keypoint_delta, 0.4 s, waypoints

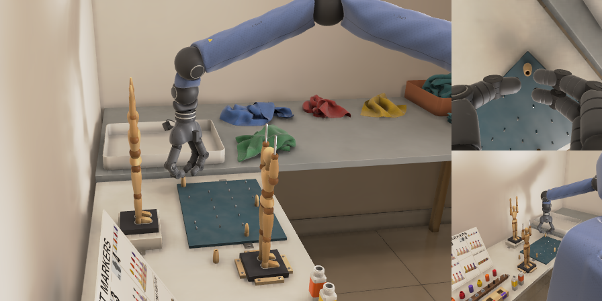R -111 665 1389, -1 100 0, 63 0 78, 15, tips 0 -20 159, 15 18 160, -15 18 160. Camera 709, 1 39 92, 100 -2 0

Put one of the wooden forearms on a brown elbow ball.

R497538504500501498500501498t500500500i500499500m500500500
